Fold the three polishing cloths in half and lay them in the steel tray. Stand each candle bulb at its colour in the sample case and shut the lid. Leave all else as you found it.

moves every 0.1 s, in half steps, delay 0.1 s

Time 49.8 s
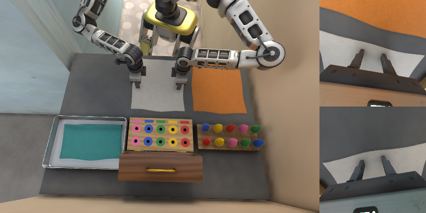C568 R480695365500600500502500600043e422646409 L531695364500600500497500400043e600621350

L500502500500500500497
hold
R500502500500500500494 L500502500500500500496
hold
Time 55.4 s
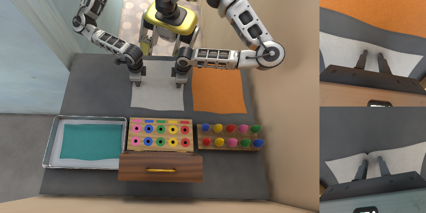C568 R480695365500600500503500600031e423646409 L531695364500600500497500400031e599621350

hold
hold
R500502500500500500496 L501502498500500500496
hold
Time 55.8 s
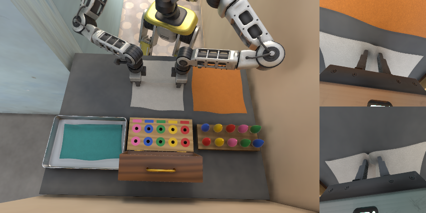C568 R480695365500600500503500600028e423646409 L531695364500600500497500400028e599621350

hold
hold
R498502499500500500494 L501502498500498500494
hold
hold
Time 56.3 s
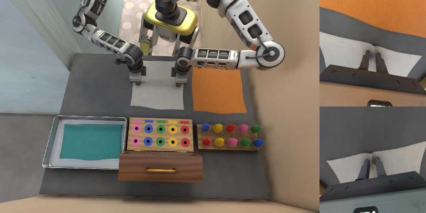C568 R480695365500600500503500600019e422646409 L531695364500600500497500400019e599621350

hold
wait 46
R500502500500500500493 L500502500500500500493
hold
hold
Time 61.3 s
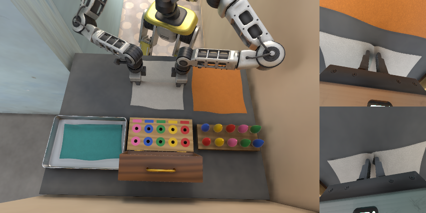C568 R480695365500600500503500600012e422646409 L531695364500600500497500400012e599621350

hold
R500502500500500500496 L500502500500500500496
hold
hold
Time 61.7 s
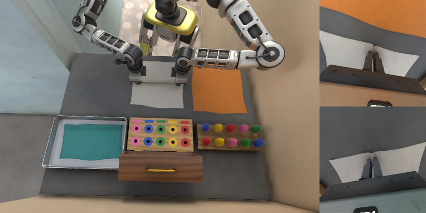C568 R480695365500600500503500600007e422646409 L531695364500600500497500400006e599621350

hold
R500502500500500500495 L500502500500500500495
hold
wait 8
R500490500 L500490500
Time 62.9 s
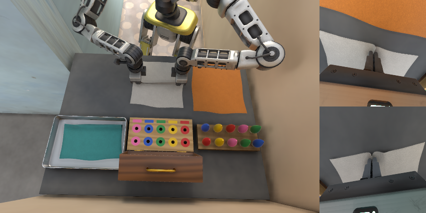C568 R480695365500600500503500600002e422646409 L531695364500600499497499400002e599621350

R498474499 L501474498
R499454497497500501500 L501456496498500499500
R500442496496500500500 L501442496496500499500
R499438491496500500500e490460481 L499436491494500500500
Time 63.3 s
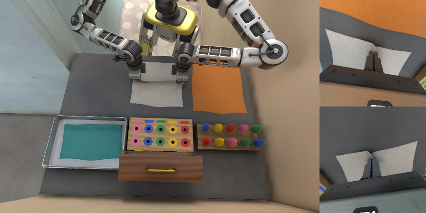C568 R480688365500600499503501600002e422644408 L531688364500600499497499400002e600618350

R497438486494500500500e487448478 L499438487494500500500
R495438483493500502500e485440477 L497440484494500500500
R494442481493500502500e490446481 L496442482494500500500
R494444476491500501500 L494444476490500498500
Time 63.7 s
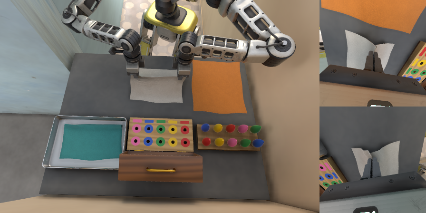C568 R479674362500600494502506600002e419633403 L531674361499600494497494400002e601613350

R491444471487500500500 L491444471485500499500
R487444465483500500500 L489446466485500501500
R485446460483500500500 L487446461485500501500
R482450455485500501500 L484450456484500498500
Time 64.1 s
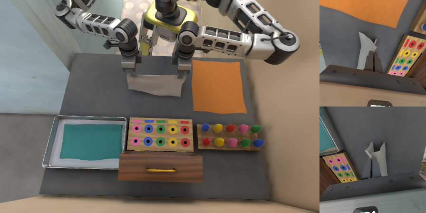C568 R477662356500599484502516599002e418626401 L529662354499599484497484401002e600607349

R479452452485502501500 L481452453484500498500e481470489
R479458452482502502500 L480458450483500500500e482472491
R478464451482500502500 L480464450483500500500e482482491
R476470450483500500500 L478470451483500500500
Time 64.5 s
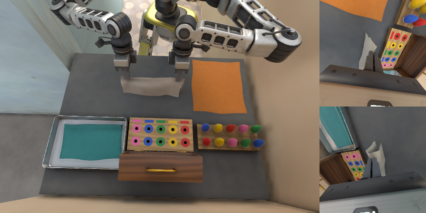C568 R473652345499596472503528596002e417620400 L524652344499596472497472404002e596602347

R475474448481500499500 L476474450482500502500
R475476448480500501500 L475476448480500501500
R473476447480500501500 L473476445480500501500
R469478446480500501500 L470478444481500499500
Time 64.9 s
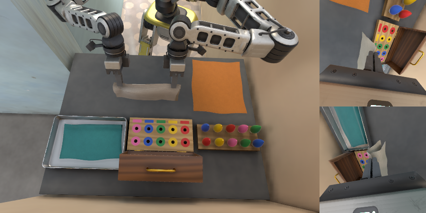C568 R468646334499591459502541591002e415617401 L519646333499591460497460409002e592600345

R465482444480500501500 L468482443481500499500
R462484441480500501500 L464486442480500501500
R463488444480500501500 L464488442480500501500
R471492453485500501500 L471494453483500500500
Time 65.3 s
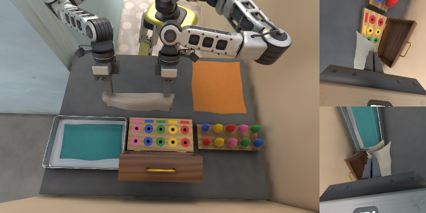C568 R460642322499585447502553585002e414616402 L511642320498585447498447415002e585599342

R478498466489500500500 L478498466487500500500
R488498481 L490500481
hold
hold
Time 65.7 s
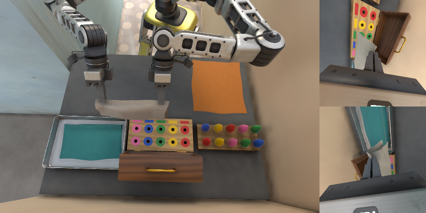C568 R456642315499581442502558581002e413616402 L507642314498581441498441419002e580599341

hold
hold
hold
hold
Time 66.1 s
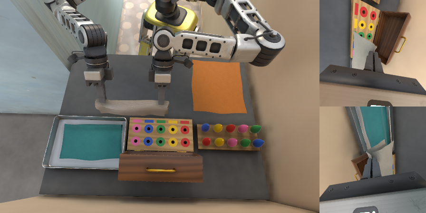C568 R456642315499581442502558581002e413616402 L508642314498581441498441419002e580599341

hold
hold
hold
hold
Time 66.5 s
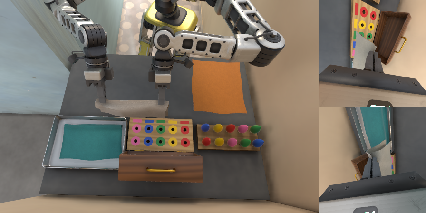C568 R456642315499581442502558581002e413616402 L508642314498581441498441419002e580599341

hold
hold
hold
hold
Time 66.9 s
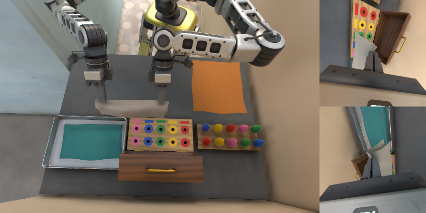C568 R456642315499581442502558581002e413616402 L508642314498581441498441419002e580599341

hold
hold
hold
hold
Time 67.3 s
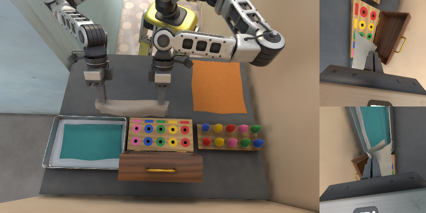C568 R456642315499581442502558581002e413616402 L508642314498581441498441419002e580599341

hold
hold
hold
hold
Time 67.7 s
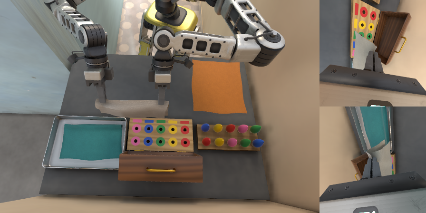C568 R456642315499581442502558581002e413616402 L508642314498581441498441419002e580599341

R488500491497502501500 L488500491498500499500
R473500480496502500500 L475498480496500500500
R459500468494500500500 L461498466494500500500
R449498460492500499500 L451498459492500499500
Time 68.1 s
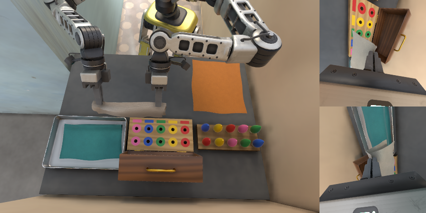C568 R453642313498580440502560580002e413616402 L504641311498580440498440420002e578599340

R443498458491500501500 L446500456491500501500e443496492
R443498458491500501500 L443500458491500501500e444492494
R442498460489500500500 L442496460489500500500e444494496
R442498461489500500500 L442496461489500500500e443500498
